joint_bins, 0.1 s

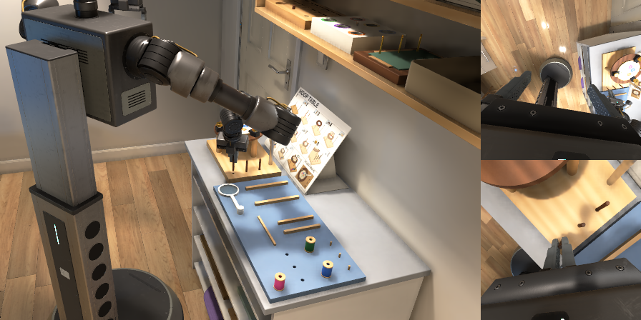R joints 44 53 -71 120 -65 -43 117, 425 -281 91, 32 12 -94, 37 -93 0, 6. L joints 143 31 -117 122 -69 39 -157, 420 222 499, 0 0 -100, 42 -91 0, 110. Torso joints 846. Base. Camera -809 -1058 930, 74 45 -50, 54 -84 5

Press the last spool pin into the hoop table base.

126 128 128 126 131 127 125 1 128 128 128 128 128 128 128 255 128 128 128 128
